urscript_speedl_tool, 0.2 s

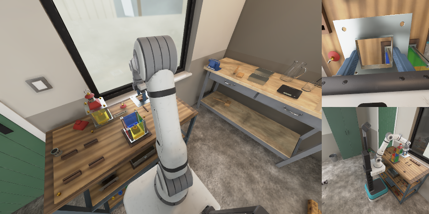R -137 480 598, 0 100 1, 60 1 -80, 69. Base. Camera 707, 0 70 72, 100 0 0

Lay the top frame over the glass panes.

speedl(in_tool([-0.205, 0.154, -0.017, 0.00, 0.00, 0.00]), a=5)
rq_move(125)
set_base([0.000, 0.000, 0.00])
